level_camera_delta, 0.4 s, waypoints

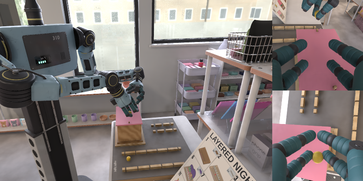R -23 418 729, 43 84 32, 20 26 -95, 1, tips 19 -10 129, 19 7 128, -19 15 131, -19 -15 131. L -23 425 869, -15 38 -91, -98 -13 11, 30, tips 19 24 131, 19 -23 131, -19 -23 131, -19 23 131. Base. Camera 637, -1 39 92, 100 2 0

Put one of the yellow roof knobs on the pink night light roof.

R490518505477482483499t500502498i500496498m500487495r500513495 L500500500500500500501t500501499i500500500m500501499r500499499 B500500500
